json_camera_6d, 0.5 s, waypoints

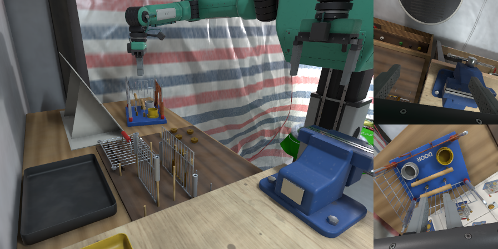R -190 -215 986, -2 92 39, 5 39 -92, 24. L 310 -118 567, -2 92 39, 59 32 -74, 110. Base. Camera 387, 2 -92 -39
{"right": {"position": [-0.190, -0.215, 0.986], "rotation": [0.998, -0.003, 0.058, 0.055, 0.386, -0.921], "gripper": 0.024}, "left": {"position": [0.310, -0.118, 0.567], "rotation": [0.806, -0.216, 0.551, 0.591, 0.322, -0.739], "gripper": 0.110}, "base": [0.000, 0.000, 0.000]}

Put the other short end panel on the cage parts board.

{"right": {"position": [-0.209, -0.244, 1.076], "rotation": [0.967, -0.080, 0.240, 0.253, 0.382, -0.889], "gripper": 0.024}, "left": {"position": [0.310, -0.118, 0.567], "rotation": [0.806, -0.216, 0.551, 0.591, 0.323, -0.739], "gripper": 0.110}, "base": [0.000, 0.000, 0.000]}
